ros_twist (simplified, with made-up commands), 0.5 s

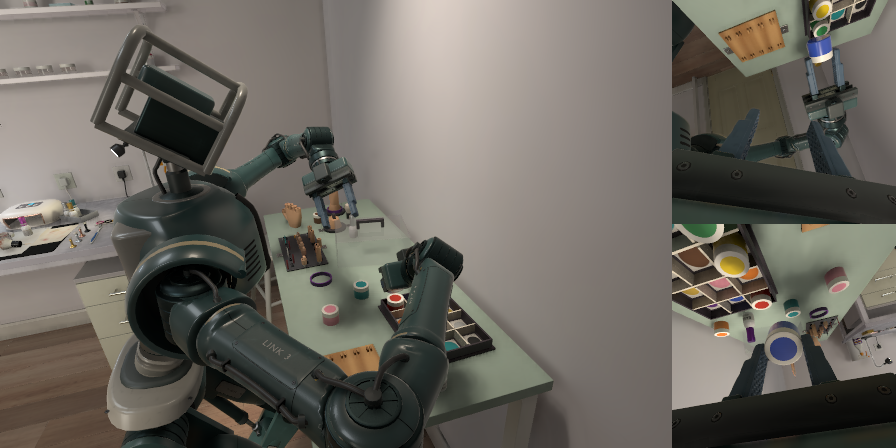R 413 -92 160, -1 77 -64, -100 1 2, 41. L 325 3 283, 0 -76 -64, 85 -34 40, 57. Base. Camera 154 -710 596, 20 89 -41, 96 -25 -7

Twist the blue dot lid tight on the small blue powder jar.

right_twist: {linear: {x: 0.080, y: 0.090, z: -0.063}, angular: {x: -0.77, y: -0.46, z: 0.59}}
right_gripper: {position: 0.036}
left_twist: {linear: {x: -0.025, y: 0.102, z: 0.038}, angular: {x: 0.95, y: 0.00, z: -0.01}}
left_gripper: {position: 0.057}
cmd_vel: {linear: {x: 0.000, y: 0.000}, angular: {z: 0.000}}
